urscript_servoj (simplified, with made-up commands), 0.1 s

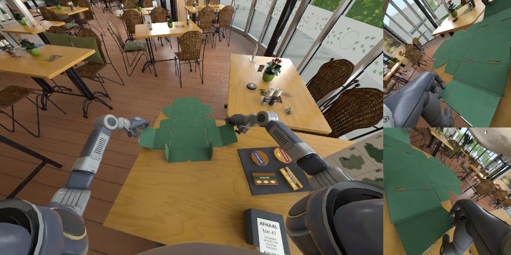R joints 61 55 -84 74 74 -48 -30, 571 -272 40, 7 3 -100, 82 57 7, 27, tips 11 17 107, 16 76 108, 6 43 74, -10 40 66, -21 39 60. L joints 53 42 -61 74 59 -61 -36, 575 258 42, 7 -3 -100, -81 58 -7, 27, tips 11 -18 106, 16 -75 107, 6 -44 74, -10 -40 66, -21 -39 60. Torso joints 581. Base. Head -3 52. Camera 107 -4 656, 62 -3 -78, -5 -100 0
right: servoj([1.0671, 0.9662, -1.4677, 1.2908, 1.2915, -0.8358, -0.5307])
right: rq_move(183)
right: set_thumb([0.011, 0.017, 0.107])
right: set_index([0.016, 0.076, 0.108])
right: set_middle([0.006, 0.043, 0.074])
right: set_ring([-0.010, 0.040, 0.066])
right: set_little([-0.021, 0.039, 0.060])
left: servoj([0.9316, 0.7340, -1.0621, 1.2882, 1.0221, -1.0651, -0.6348])
left: rq_move(184)
left: set_thumb([0.011, -0.018, 0.106])
left: set_index([0.016, -0.075, 0.107])
left: set_middle([0.006, -0.044, 0.074])
left: set_ring([-0.010, -0.040, 0.066])
left: set_little([-0.021, -0.039, 0.060])
set_torso([0.581])
set_base([0.000, 0.000, 0.0000])
set_head([-0.0508, 0.8998])

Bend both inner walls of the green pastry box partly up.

right: servoj([1.0229, 0.9984, -1.4853, 1.3537, 1.2444, -0.8387, -0.3846])
right: rq_move(193)
right: set_thumb([0.022, 0.021, 0.105])
right: set_ring([-0.010, 0.041, 0.066])
left: servoj([0.8835, 0.7428, -1.0723, 1.3466, 0.9789, -1.0817, -0.5142])
left: rq_move(191)
left: set_thumb([0.022, -0.020, 0.105])
left: set_little([-0.021, -0.039, 0.059])
set_base([0.000, 0.000, -0.0004])
set_head([-0.0495, 0.8994])
